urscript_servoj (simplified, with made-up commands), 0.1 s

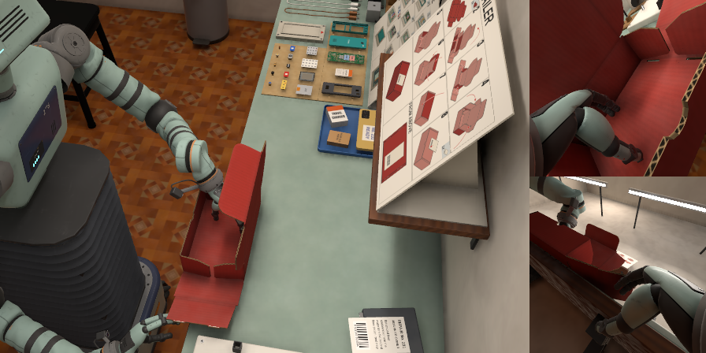R joints -3 9 19 95 145 -63 -92, 450 -277 783, 80 49 -35, 30 18 94, 56, tips 12 5 105, 18 74 105, 3 74 105. L joints 48 16 -37 101 48 -100 66, 527 -3 815, 2 -4 -100, -94 34 -3, 66, tips 13 0 105, 17 -78 106, 3 -79 105. Torso joints 194. Base. Camera 747 -770 1935, -11 63 -76, 99 16 -1
right: servoj([-0.0509, 0.1549, 0.3245, 1.6530, 2.5264, -1.1071, -1.6139])
right: rq_move(77)
right: set_thumb([0.012, 0.005, 0.105])
right: set_index([0.018, 0.074, 0.105])
right: set_middle([0.003, 0.074, 0.105])
left: servoj([0.8430, 0.2784, -0.6436, 1.7574, 0.8344, -1.7519, 1.1606])
left: rq_move(45)
left: set_thumb([0.013, 0.000, 0.105])
left: set_index([0.017, -0.078, 0.106])
left: set_middle([0.003, -0.079, 0.105])
set_torso([0.194])
set_base([0.000, 0.000, 0.0000])

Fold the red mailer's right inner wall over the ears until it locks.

right: servoj([-0.0320, 0.3245, 0.2643, 1.7331, 2.4611, -1.0646, -1.4336])
right: rq_move(75)
right: set_index([0.018, 0.073, 0.106])
left: servoj([0.8312, 0.2833, -0.6535, 1.7591, 0.8080, -1.7234, 1.1562])
left: rq_move(44)
left: set_thumb([0.015, 0.001, 0.104])
left: set_middle([0.003, -0.080, 0.105])
set_base([0.000, 0.000, -0.0001])
